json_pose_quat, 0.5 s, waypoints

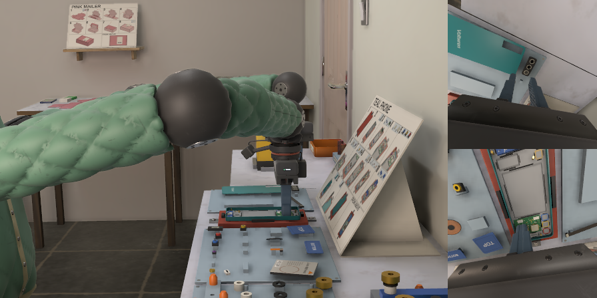R 659 355 851, 1 0 -100, -20 98 0, 0. L 638 604 890, 2 -4 -100, 92 38 0, 28. Camera 857 -1072 1269, -23 96 -19, 97 23 -3
{"right": {"position": [0.659, 0.355, 0.851], "rotation": [0.003, -0.100, 0.995, 0.001], "gripper": 0.000}, "left": {"position": [0.638, 0.604, 0.890], "rotation": [0.019, 0.555, 0.831, -0.012], "gripper": 0.028}}

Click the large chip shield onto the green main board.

{"right": {"position": [0.659, 0.353, 0.859], "rotation": [0.000, -0.100, 0.995, 0.000]}, "left": {"position": [0.640, 0.605, 0.888], "rotation": [0.019, 0.555, 0.831, -0.013]}}
